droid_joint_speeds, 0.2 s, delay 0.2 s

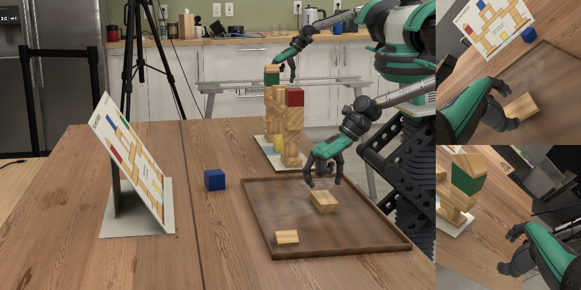R joints 70 124 -81 119 101 -35 -8, 330 -519 204, -1 0 -100, 100 0 -1, 56, tips 15 11 125, 24 82 126, 6 82 126, -10 40 66, -22 39 60. L joints 74 93 -101 126 34 -39 63, 405 346 75, 0 0 -100, -100 -2 0, 56, tips 15 -11 125, 24 -82 126, 6 -82 126, -10 -40 66, -21 -39 60. Torso joints 257. Base. Camera 816 1699 580, -9 -96 -28, -99 10 -2

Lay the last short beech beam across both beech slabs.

[0.00, 0.00, 0.00, 0.00, 0.00, 0.00, 0.00, 0.42, 0.000, 0.000, 0.000, 0.000, 0.000, 0.000, 0.000, 0.000, 0.000, 0.000, 0.000, 0.000, 0.000, 0.000, 0.000, -0.02, -0.02, -0.02, -0.03, -0.05, 0.02, 0.04, 0.41, 0.000, 0.000, 0.000, 0.000, 0.000, 0.000, 0.000, 0.000, 0.000, 0.000, 0.000, 0.000, 0.000, 0.000, 0.000, 0.000, 0.000, 0.000, 0.00]
